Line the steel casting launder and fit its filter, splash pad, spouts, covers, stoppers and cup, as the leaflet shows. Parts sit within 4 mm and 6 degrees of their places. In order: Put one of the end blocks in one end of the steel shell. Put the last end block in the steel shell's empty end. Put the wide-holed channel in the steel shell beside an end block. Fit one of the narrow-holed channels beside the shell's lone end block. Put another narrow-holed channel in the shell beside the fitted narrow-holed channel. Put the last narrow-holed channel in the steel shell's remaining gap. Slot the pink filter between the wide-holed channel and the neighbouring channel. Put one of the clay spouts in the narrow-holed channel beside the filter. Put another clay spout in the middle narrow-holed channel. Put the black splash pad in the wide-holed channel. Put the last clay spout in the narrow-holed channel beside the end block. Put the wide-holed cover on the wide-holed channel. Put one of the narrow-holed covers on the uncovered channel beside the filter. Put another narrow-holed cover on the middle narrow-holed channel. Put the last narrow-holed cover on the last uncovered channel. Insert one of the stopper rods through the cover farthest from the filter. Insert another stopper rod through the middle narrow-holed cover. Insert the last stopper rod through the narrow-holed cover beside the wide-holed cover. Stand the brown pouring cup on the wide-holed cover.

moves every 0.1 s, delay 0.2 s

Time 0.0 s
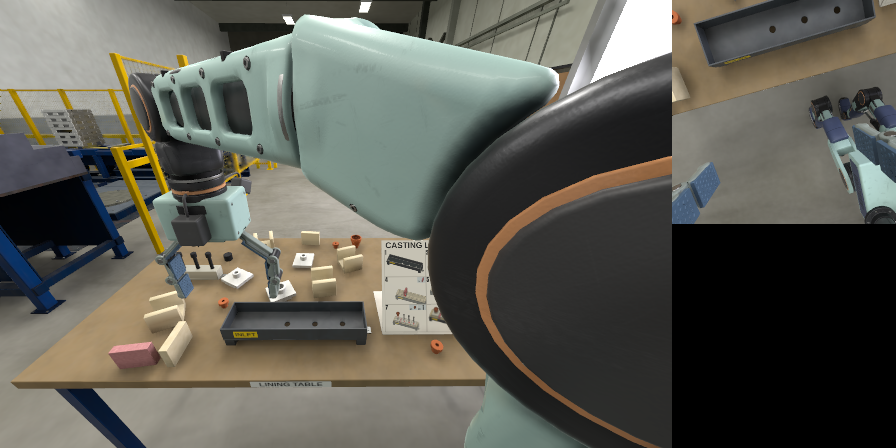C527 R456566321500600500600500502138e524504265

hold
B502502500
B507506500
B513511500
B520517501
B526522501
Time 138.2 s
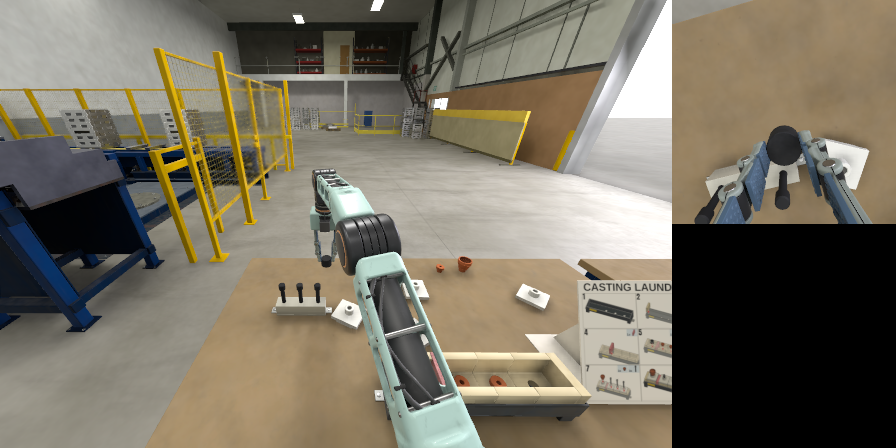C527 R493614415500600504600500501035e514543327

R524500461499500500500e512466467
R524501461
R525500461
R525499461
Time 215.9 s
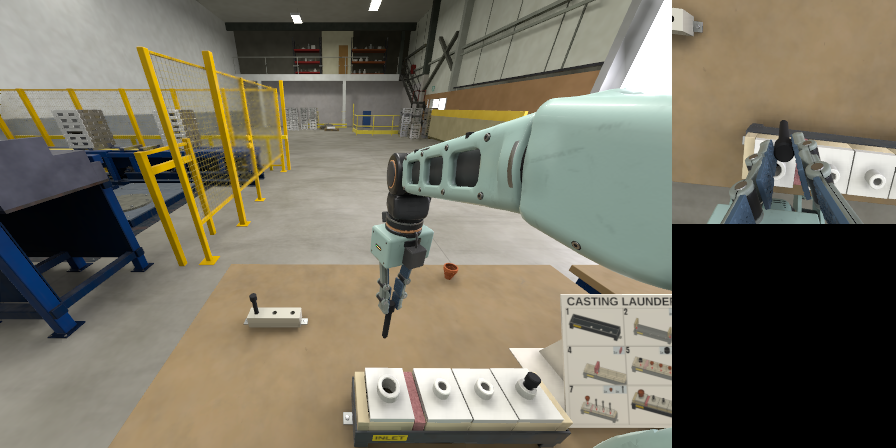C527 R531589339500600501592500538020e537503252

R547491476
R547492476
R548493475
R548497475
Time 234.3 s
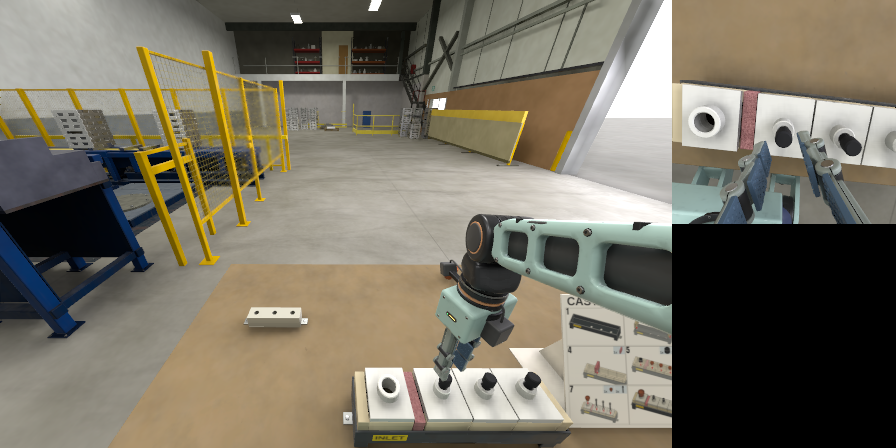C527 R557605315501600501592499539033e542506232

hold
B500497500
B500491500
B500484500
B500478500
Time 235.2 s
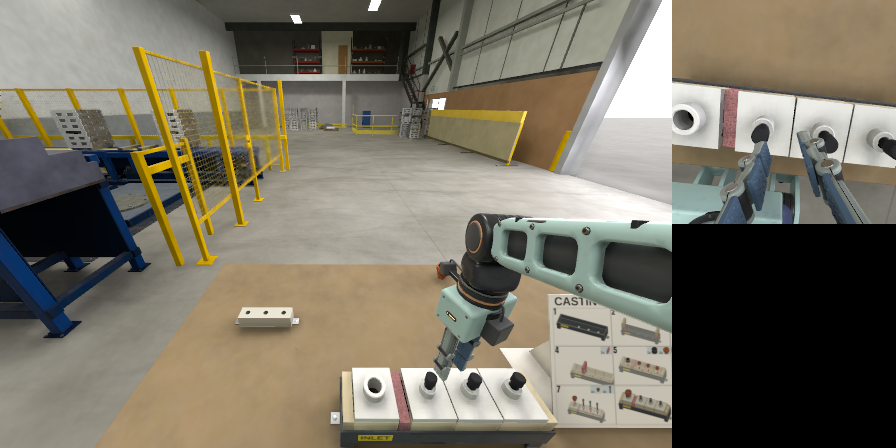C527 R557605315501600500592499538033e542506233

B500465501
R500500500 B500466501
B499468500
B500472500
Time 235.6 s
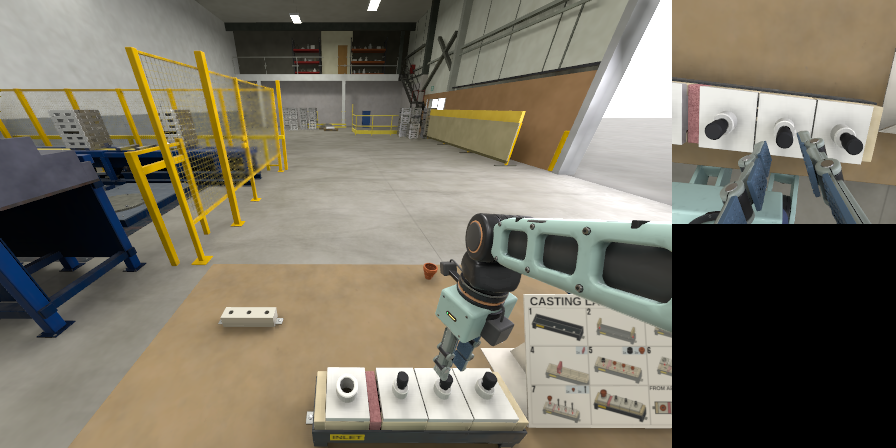C527 R557605315501600500592499538033e542506232

B500476500
B500481501
B500487500
B500494500
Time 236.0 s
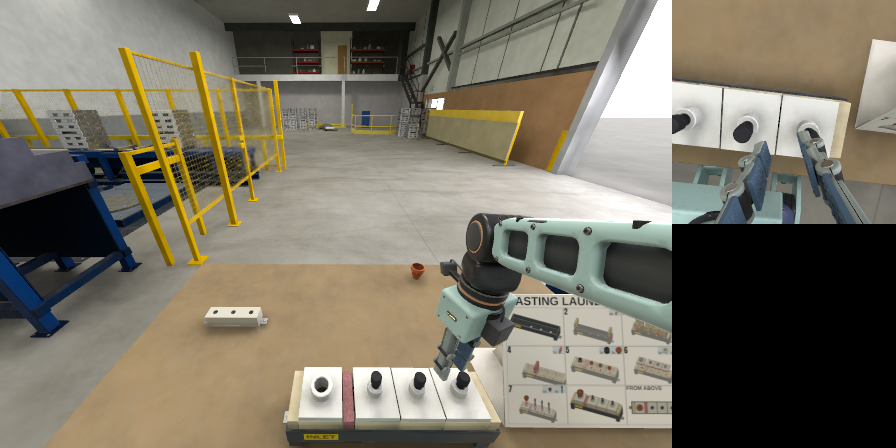C527 R557605315501600500592499538033e542506232

hold
hold
hold
R500500500
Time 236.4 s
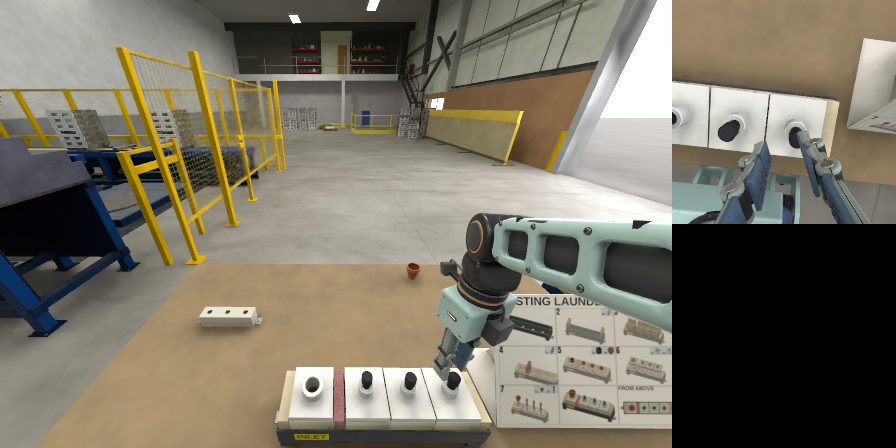C527 R557605315501600500592499538033e542506232

hold
hold
R501492506500500500540
R503485515500501500540
R507487531501503500540
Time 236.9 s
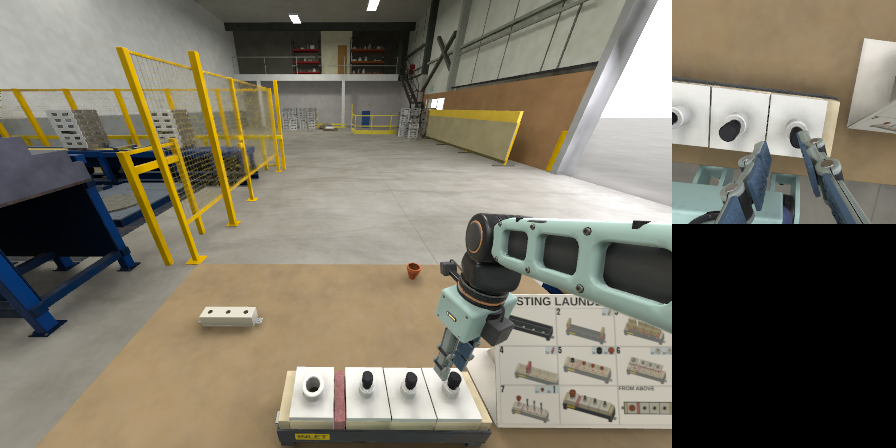C527 R557605315501600500592499538033e542506232

R510496544502505501539
R511503551502507501500
R511507551502508501500
R511510551503508500500
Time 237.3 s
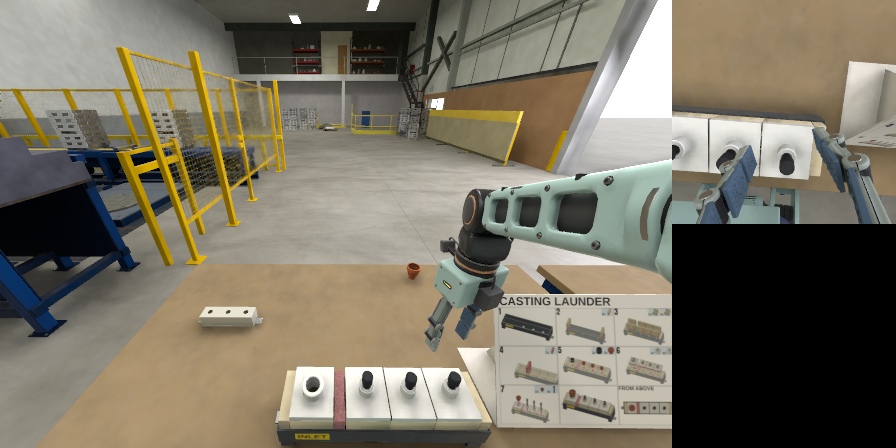C527 R559600327500600502594499534067e541503244

R511512550504508500500
R511512551504509500500
R511512551504509501500
R511513551504508500500
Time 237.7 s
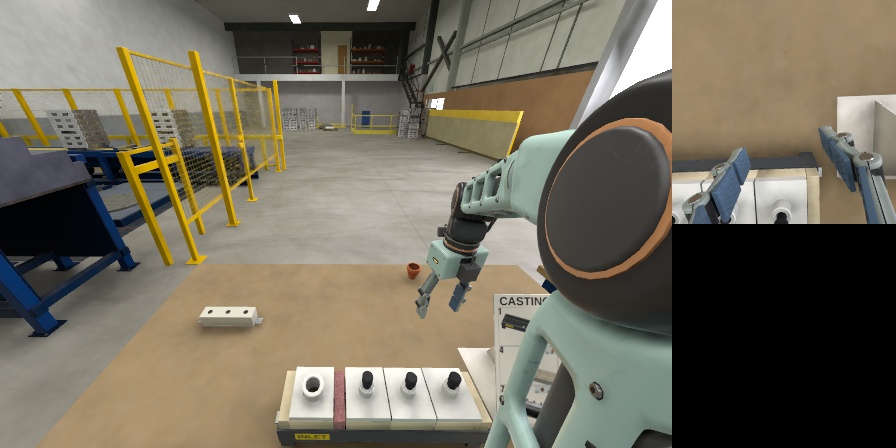C527 R564605352500600505598499522080e538503268

R511513550504508500500
R510512551504509500500
R511512551504509500500
R511512551504508500500
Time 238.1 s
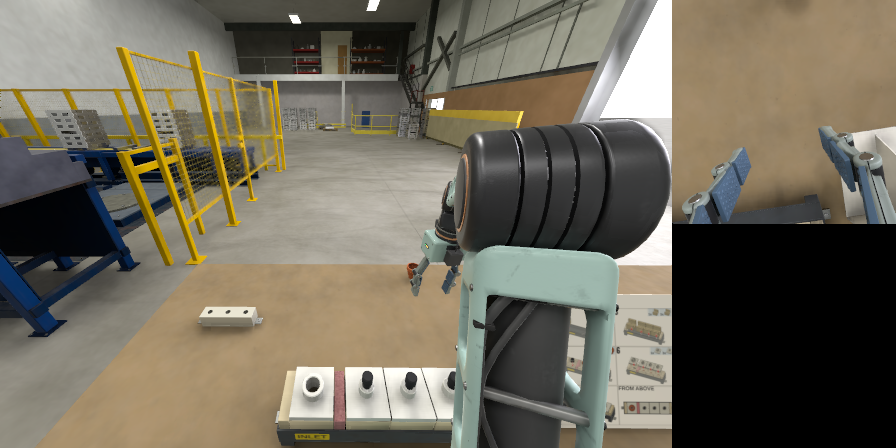C527 R569610374499600508600500509080e537509289

R511512550504508500500
R511512550504509500500
R511512551505509499500
R511513552504508499500
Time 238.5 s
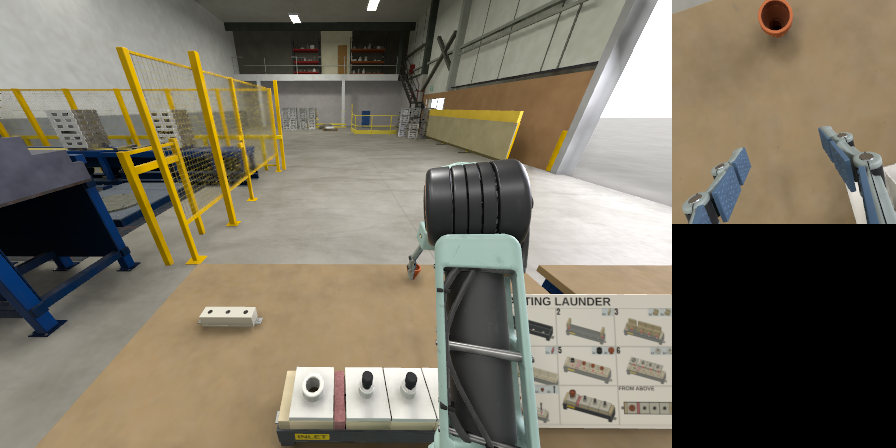C527 R573615393500599512600500498080e539519307

R510513550504508500500
R510515549504508500500
R510518549504508499500
R510522545504507499500
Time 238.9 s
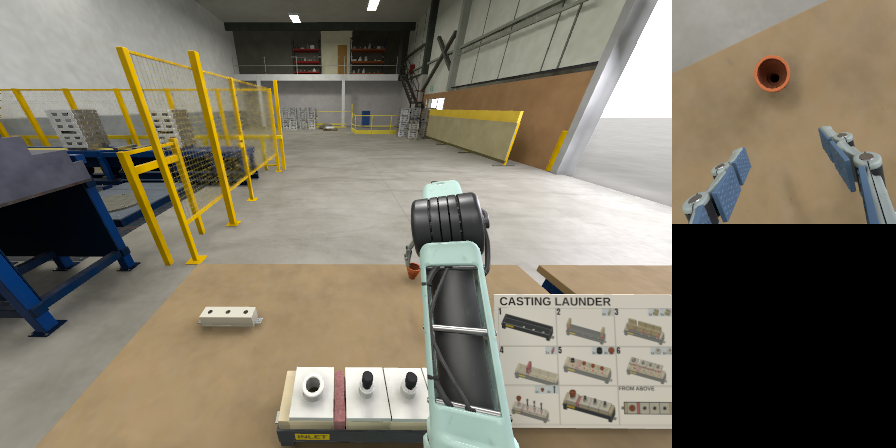C527 R578621417503599516599500484080e542535324

R508525538503505499500
R505522524502503500500
R503518513
R502509505
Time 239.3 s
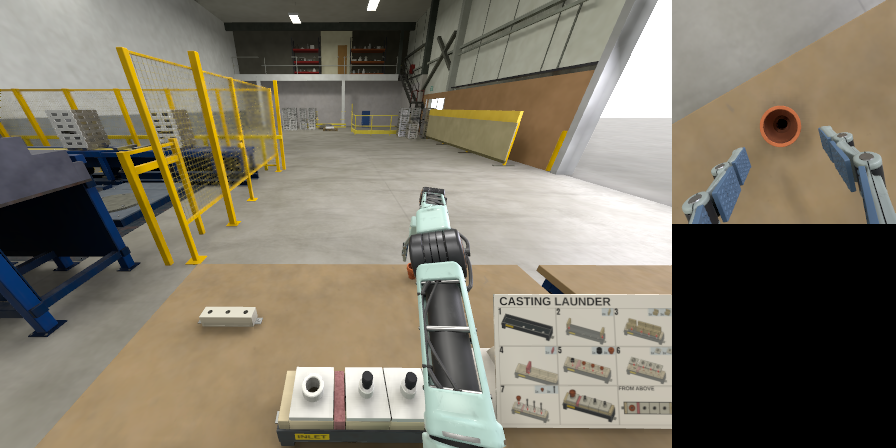C527 R581631434505598518597499475080e549557337

R501503502
hold
hold
R500509502
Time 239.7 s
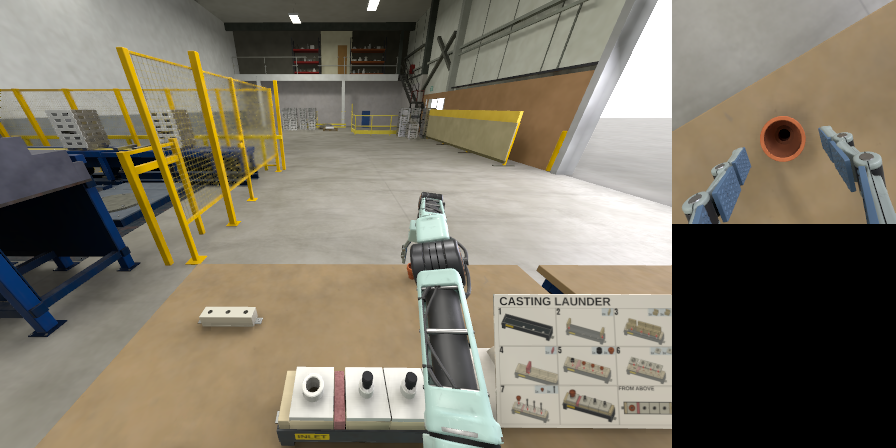C527 R582635436505598519597500474080e551564339

R500517504501500500488
R501520505
R501515504
R501509502
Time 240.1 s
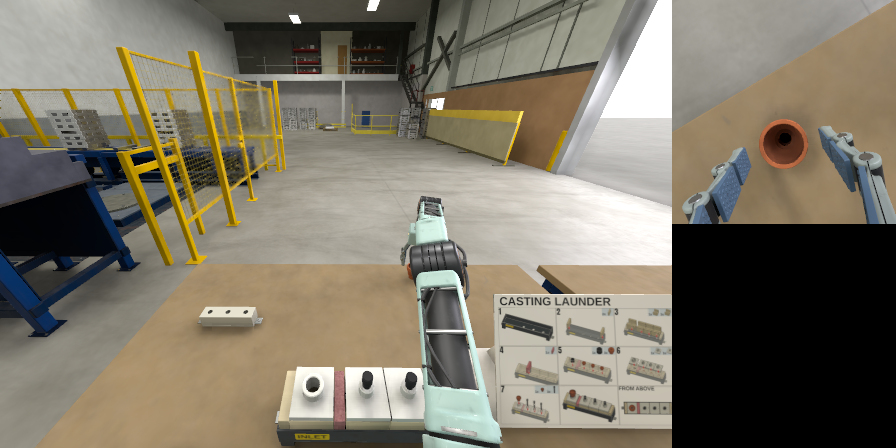C527 R582638437505598520597500474080e551565339

R500502501
hold
R500500500500500500475
hold
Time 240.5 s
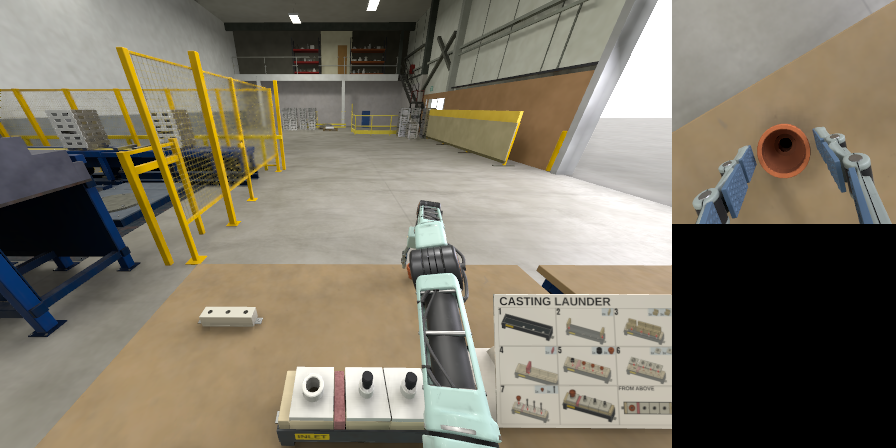C527 R582642438505598520597500474068e552568340

R500500500
hold
hold
hold
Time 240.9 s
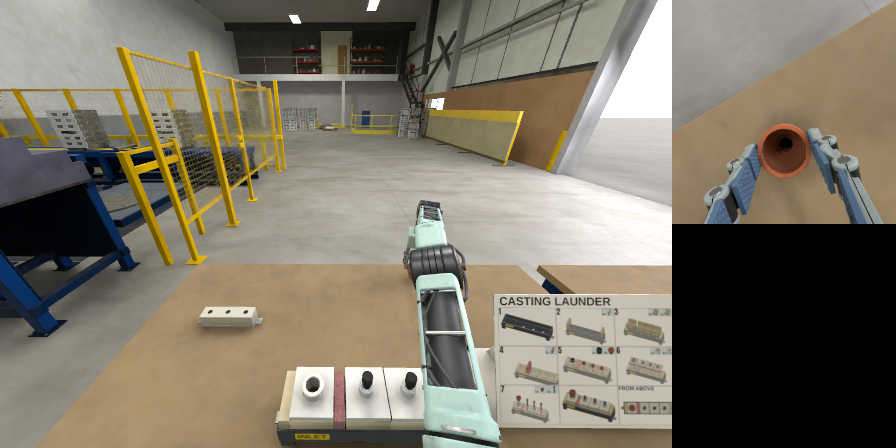C527 R582642438505598520597500474054e552568340

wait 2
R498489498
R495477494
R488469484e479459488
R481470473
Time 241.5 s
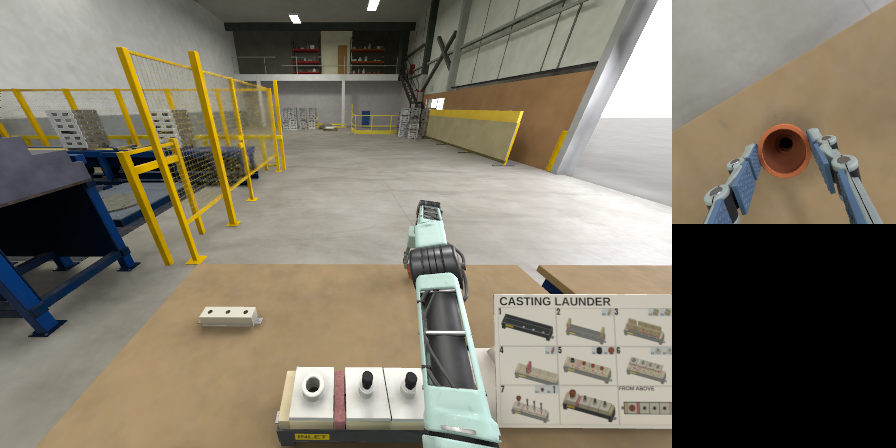C527 R582641438505598520597500474054e552567340

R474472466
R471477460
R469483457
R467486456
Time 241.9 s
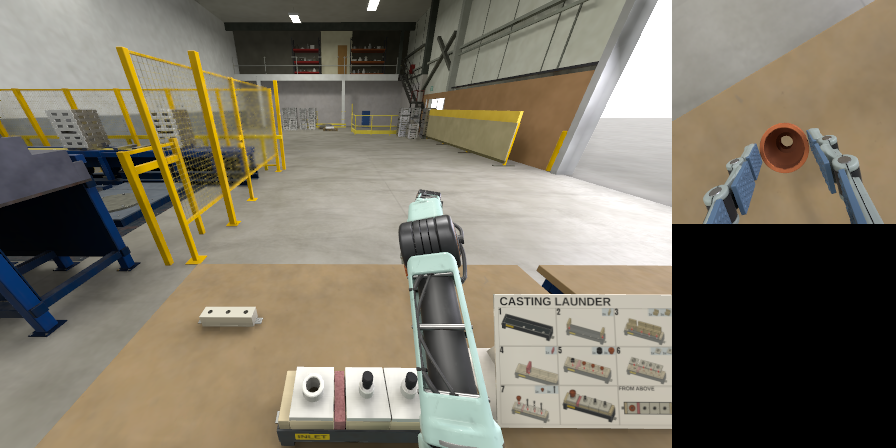C527 R574628428505598522597501474055e541545332

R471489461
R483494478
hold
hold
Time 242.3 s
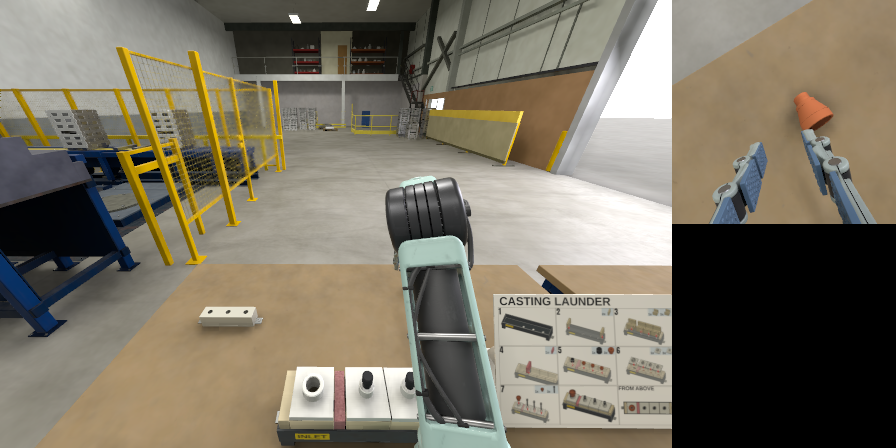C527 R561622410505597522597500475043e530526316

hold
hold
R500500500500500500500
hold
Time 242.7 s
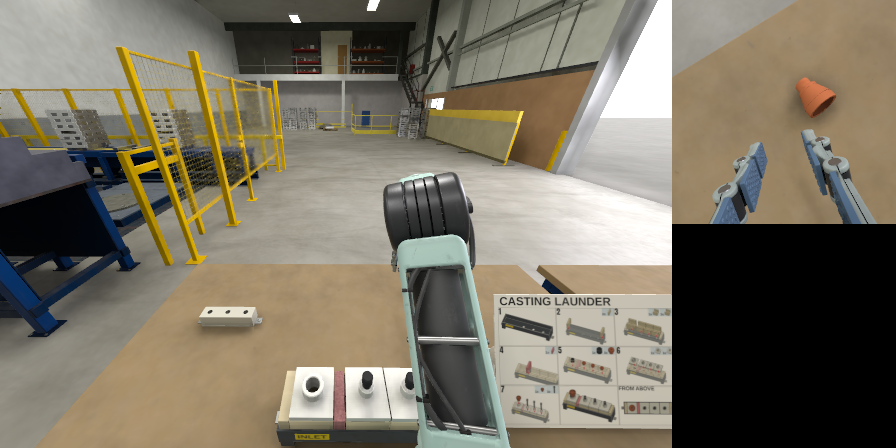C527 R560621408505598521597500475043e529525315

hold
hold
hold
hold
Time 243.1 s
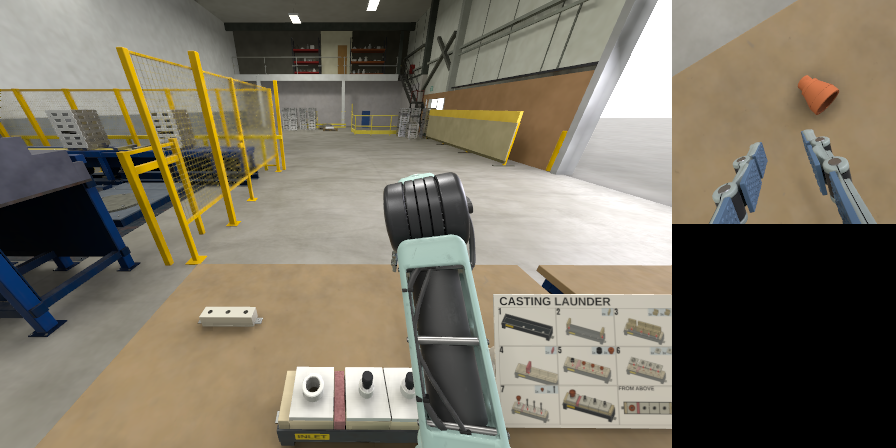C527 R560621408505598521597500475043e529525315

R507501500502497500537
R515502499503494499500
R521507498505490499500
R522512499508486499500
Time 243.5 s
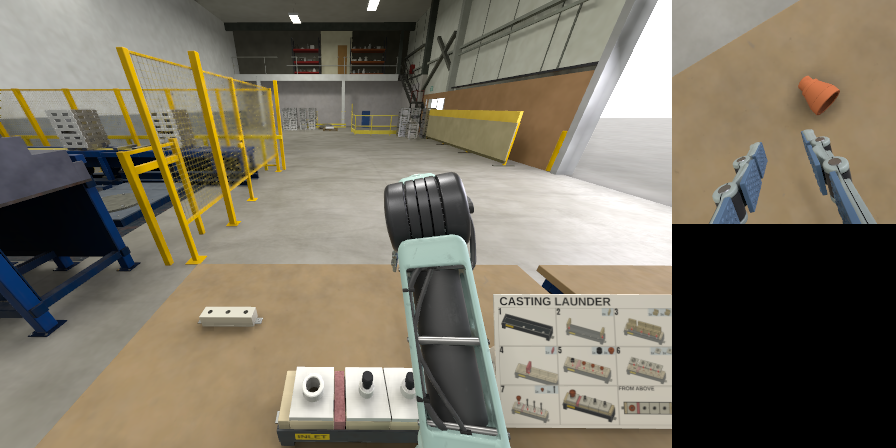C527 R560621408505598521597500475043e530525314

R524516499509485499500
R523516499509485499500
R522517500508484500500
R522517499508484501500
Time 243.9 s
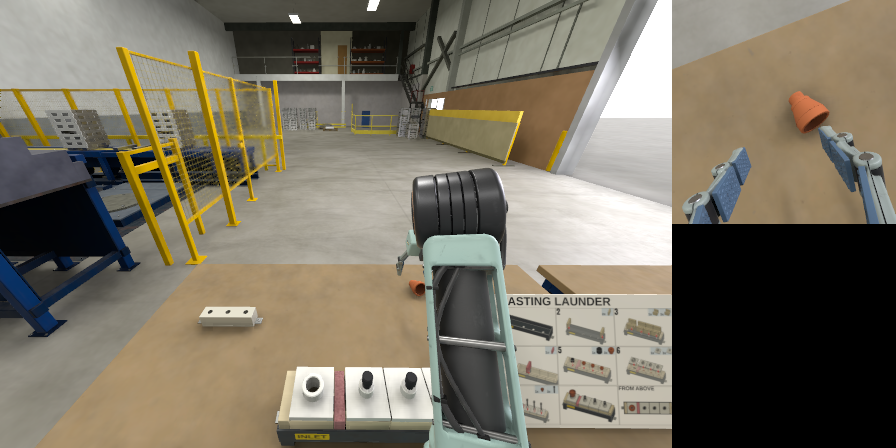C527 R570626408502595532600500495080e538523312

R521517499508485501500
R518516499508487501500
R513515499506490501500
R509514499503494501500
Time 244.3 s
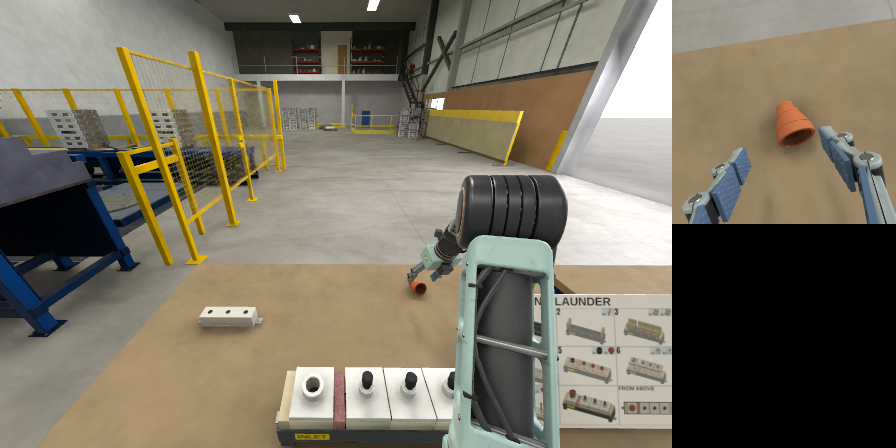C527 R579634408492590542598500518080e553524310

R505508500
R501503500501499500500
hold
hold
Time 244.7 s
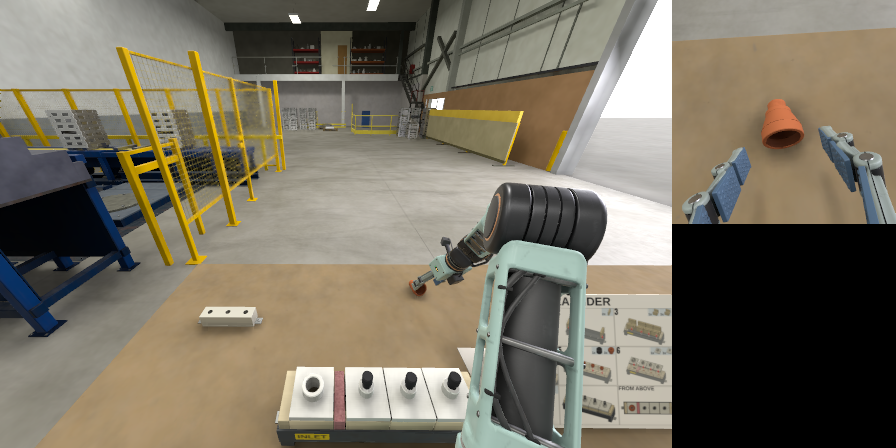C527 R584639408486588546596500528080e562527310

R498507504
R496514508500499500500
R495519511
R497519511
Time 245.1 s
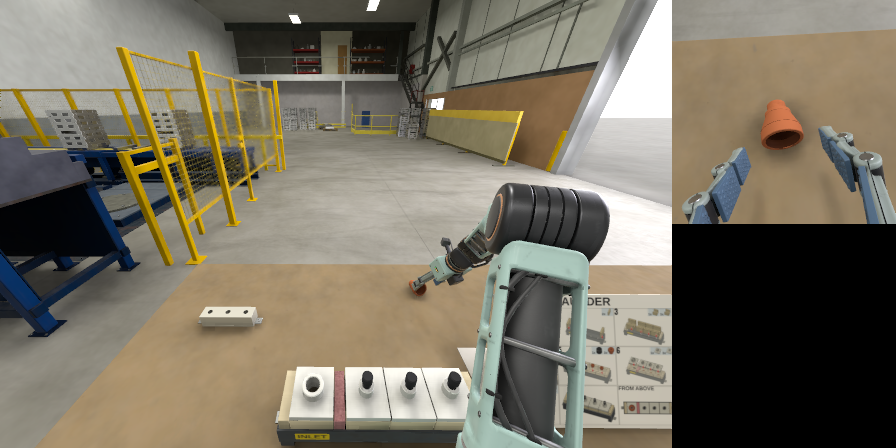C527 R583640408486587547596500528080e562527311

R497517509
R498513507
R499507504
hold
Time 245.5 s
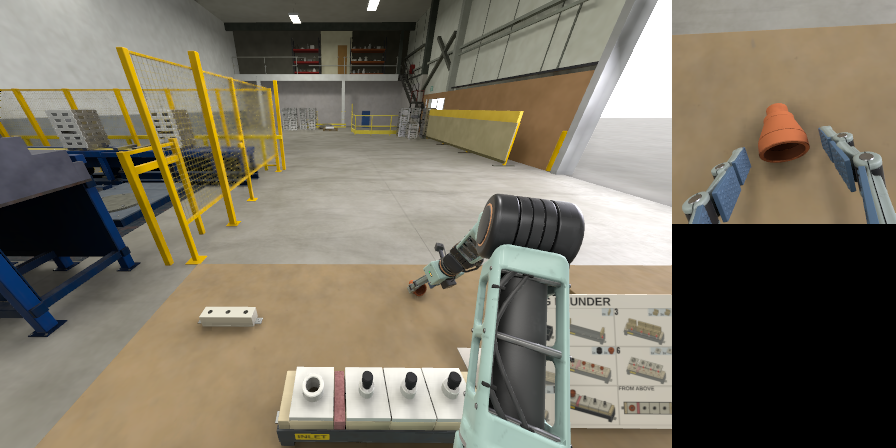C527 R582647412486587547596500529080e564533316

hold
R500500500500500500466
hold
hold
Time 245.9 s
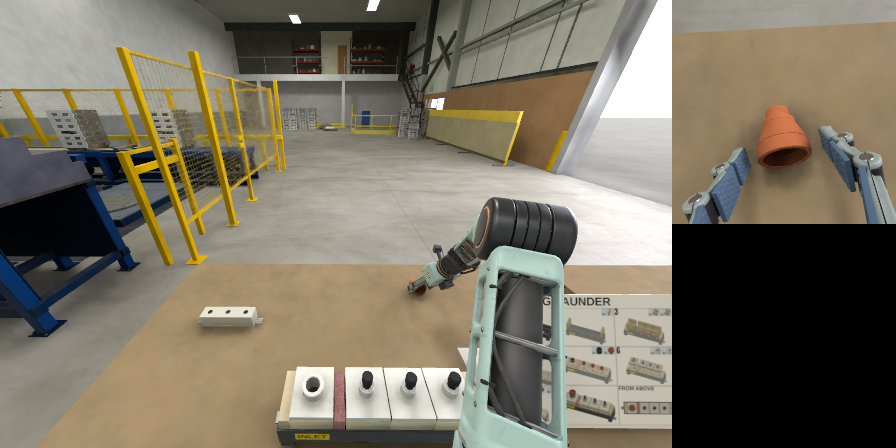C527 R581650414486587547596500529080e564534317

hold
hold
hold
hold
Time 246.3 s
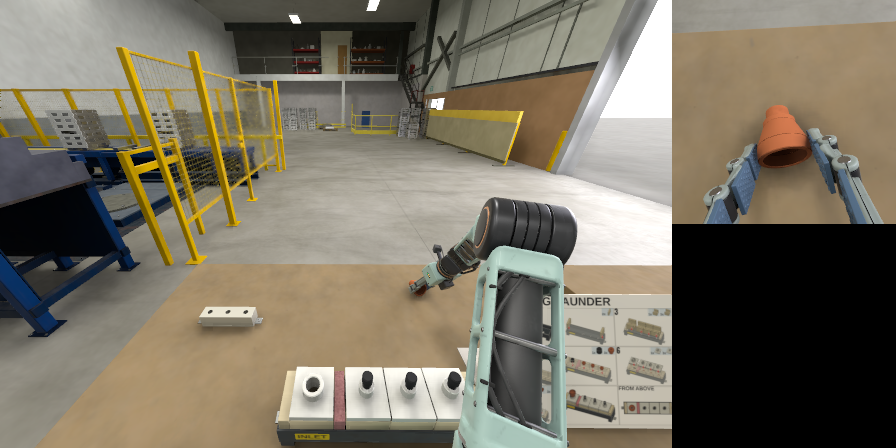C527 R581650414486587547596500529054e564534317

hold
R497489497
R493477493498500499500
R483469483495501498500
R474469474491502498500
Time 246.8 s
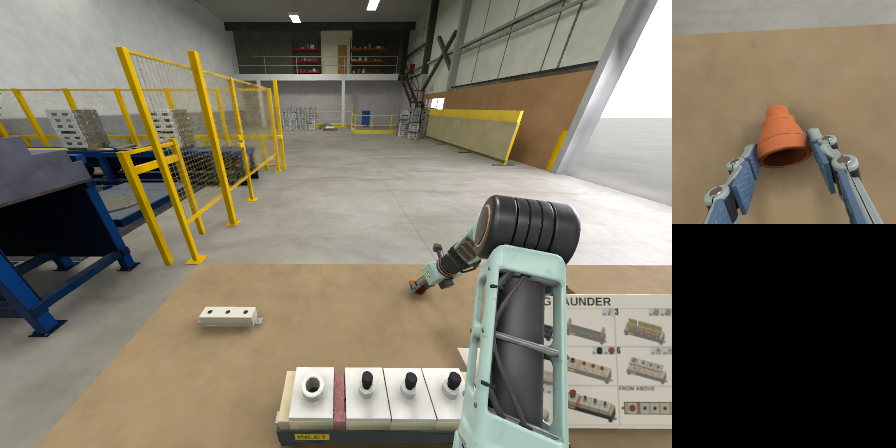C527 R580647413486587547596500529054e564533316

R467471467488503497500
R465476463485503496500
R464481462484504496500
R464483462483504497500
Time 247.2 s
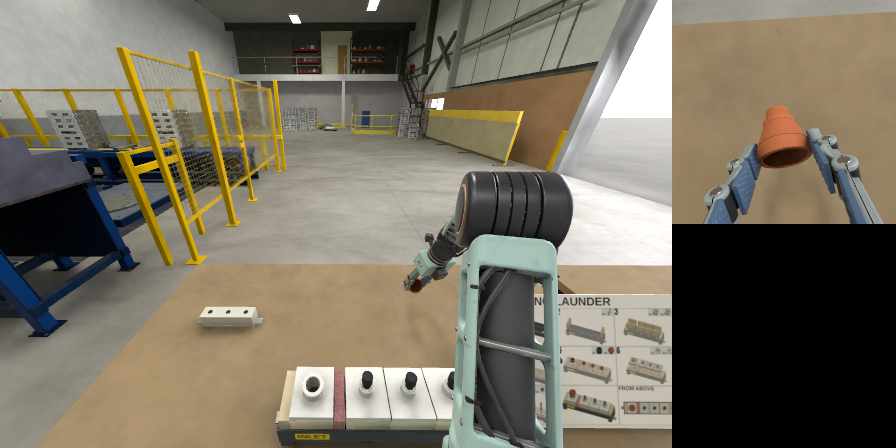C527 R569634401491593535597500526054e550522309

R463483461483504497500
R463484461483504497500
R462484461483504497500
R462483461483503497500
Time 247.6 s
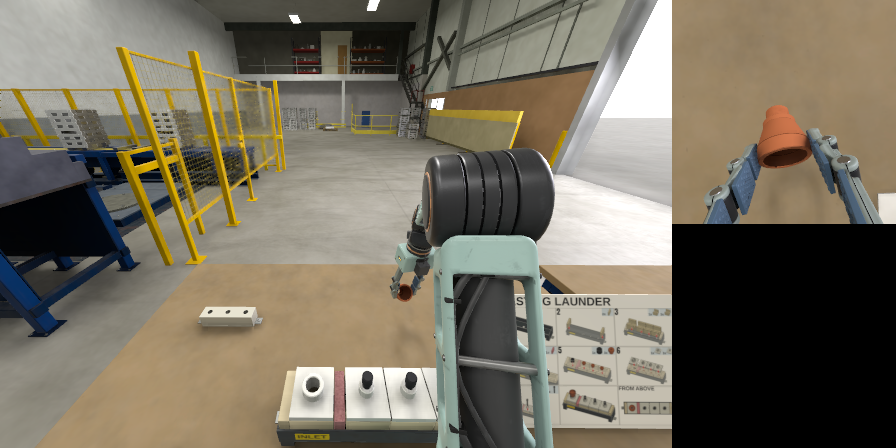C527 R556627386497599516598500521054e536515301

R463483461483503498500e482497491
R463483461483504498500
R461483461483504498500
R461483461483504499500
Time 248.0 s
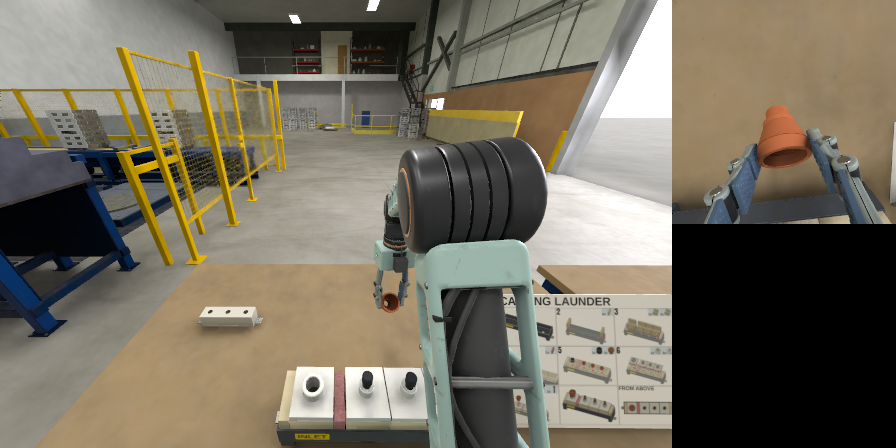C527 R540620370502600493599499516054e528513296

R462483461483504499500
R462482461483504499500
R462482461483504499500
R463483461483504500500
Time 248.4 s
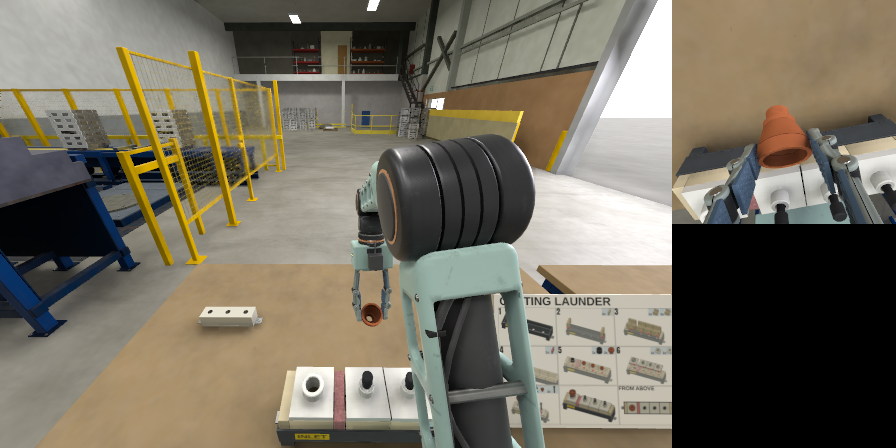C527 R522612351504594466600499509054e523512293

R462483461483504500500
R461484461483504500500
R461487461484503500500
R462492462485503501500
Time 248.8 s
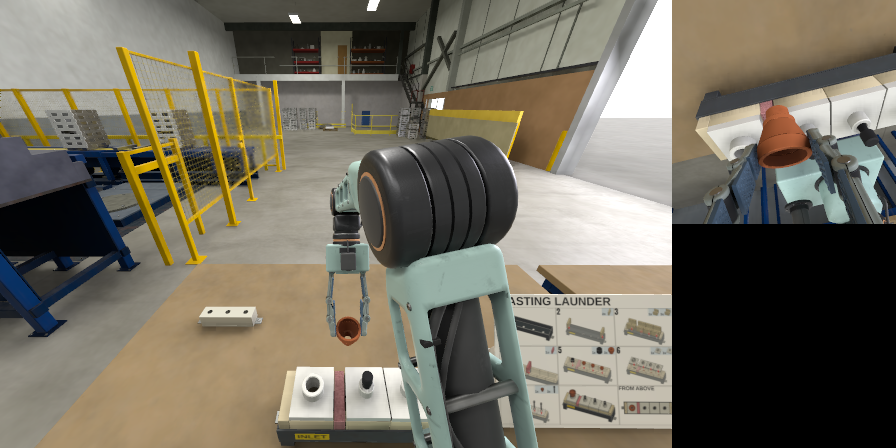C527 R506604334503584445600499504054e519512292

R469500468490503501500
R477508476494502501500
R487511487
R494512495499500500500
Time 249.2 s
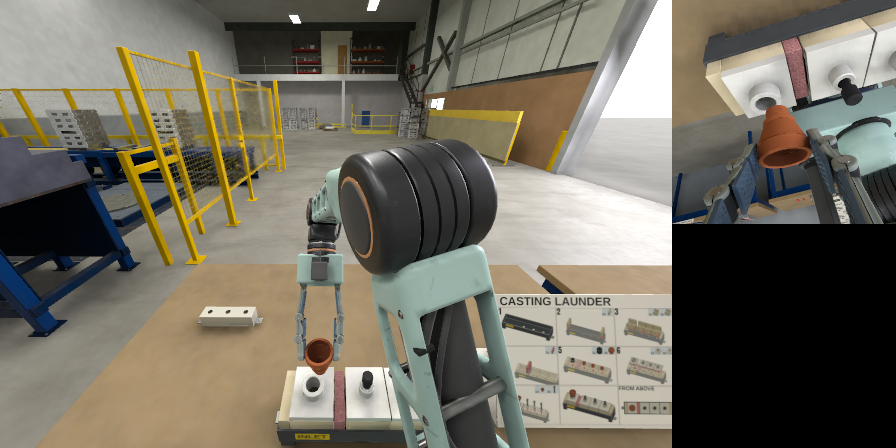C527 R492602319500573432600499500054e516513291

R498508499
hold
hold
hold
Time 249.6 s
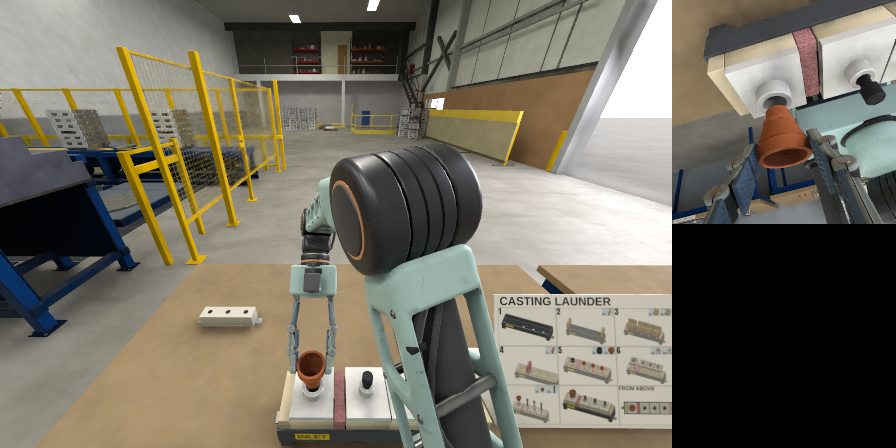C527 R489606317500572431600499499054e514513292

R500501500
R500503500
R500505500
R500505500500500501500
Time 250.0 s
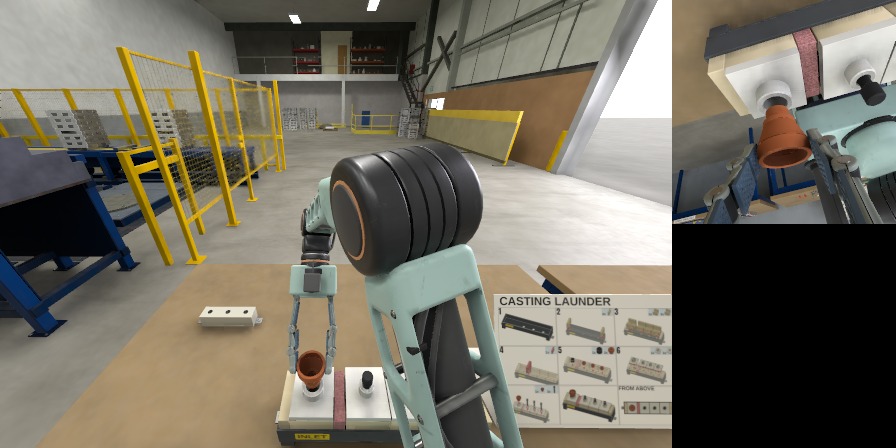C527 R489607317500572431600499499054e514513292

R500505500
R500504500
R500504500
R500505500
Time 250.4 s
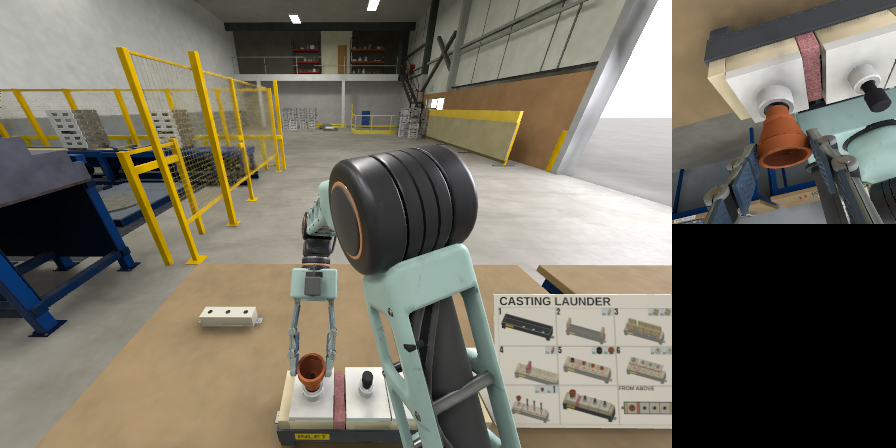C527 R489609317499572431600500499054e514514293

R500505500
R500505500
R500504500
R500504500
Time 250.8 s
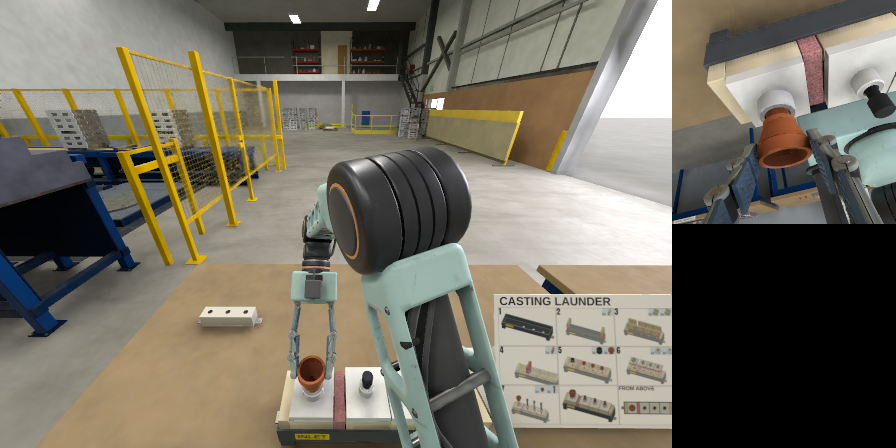C527 R489611317499572431600500500054e513514293

R500504500
R500505500
hold
R500501500
